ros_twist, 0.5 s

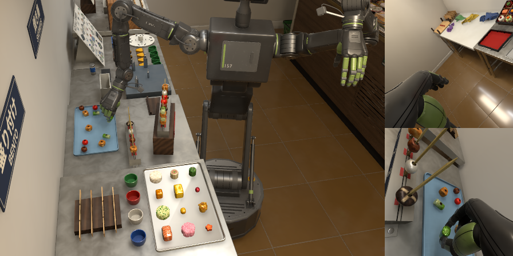R 160 -588 62, -5 -24 -97, 95 -31 3, 6, tips 15 32 124, 15 62 126, 7 44 68, -10 41 61, -22 40 56. L 482 289 553, 0 0 -100, -100 0 0, 96, tips 15 12 123, 21 -106 124, 4 -106 125, -13 -107 122, -28 -104 102. Base. Camera 1566 -160 1161, -78 -2 -63, -5 100 3

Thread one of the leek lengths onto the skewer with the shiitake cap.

right_twist: {linear: {x: 0.017, y: -0.020, z: -0.006}, angular: {x: 0.68, y: -0.39, z: -0.63}}
right_gripper: {position: 0.000}
right_thumb: {thumb_x: 0.000, thumb_y: 0.000, thumb_z: 0.000}
right_index: {index_x: 0.000, index_y: 0.000, index_z: 0.000}
right_middle: {middle_x: 0.000, middle_y: 0.000, middle_z: 0.000}
right_ring: {ring_x: 0.000, ring_y: 0.000, ring_z: 0.000}
right_little: {little_x: 0.000, little_y: 0.000, little_z: 0.000}
left_twist: {linear: {x: 0.000, y: 0.000, z: 0.000}, angular: {x: 0.00, y: 0.00, z: 0.00}}
left_gripper: {position: 0.096}
left_thumb: {thumb_x: 0.000, thumb_y: 0.000, thumb_z: 0.000}
left_index: {index_x: 0.000, index_y: 0.000, index_z: 0.000}
left_middle: {middle_x: 0.000, middle_y: 0.000, middle_z: 0.000}
left_ring: {ring_x: 0.000, ring_y: 0.000, ring_z: 0.000}
left_little: {little_x: 0.000, little_y: 0.000, little_z: 0.000}
cmd_vel: {linear: {x: 0.000, y: 0.000}, angular: {z: 0.000}}
